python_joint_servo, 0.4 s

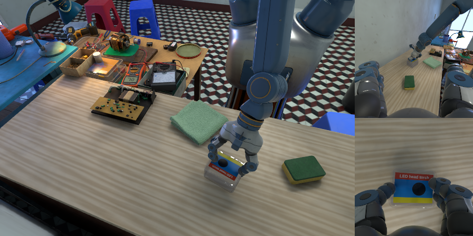R joints -30 71 -23 79 134 -22 -18, 631 -35 83, 46 -17 -87, -20 -98 9, 63, tips 0 -44 116, 15 34 117, -15 48 118. L joints 52 36 4 99 60 85 -51, 436 336 281, 47 -88 -8, -87 -48 11, 115, tips 0 72 116, 15 -71 117, -15 -71 117. Torso joints 148. Camera 947 -23 598, -59 -30 -75, -40 92 -5
right.servo_j([-0.515, 1.239, -0.403, 1.381, 2.332, -0.390, -0.315])
right.gripper.move(0.063)
right.move_thumb(0.000, -0.044, 0.116)
right.move_index(0.015, 0.034, 0.117)
right.move_middle(-0.015, 0.048, 0.118)
left.servo_j([0.907, 0.624, 0.062, 1.731, 1.045, 1.490, -0.885])
left.gripper.move(0.115)
left.move_thumb(0.000, 0.072, 0.116)
left.move_index(0.015, -0.071, 0.117)
left.move_middle(-0.015, -0.071, 0.117)
torso.move(0.148)

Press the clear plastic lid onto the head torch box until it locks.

right.servo_j([-0.506, 1.270, -0.405, 1.360, 2.325, -0.379, -0.302])
right.gripper.move(0.048)
right.move_thumb(0.000, -0.039, 0.115)
right.move_middle(-0.015, 0.040, 0.117)
left.servo_j([0.906, 0.626, 0.062, 1.728, 1.045, 1.489, -0.883])
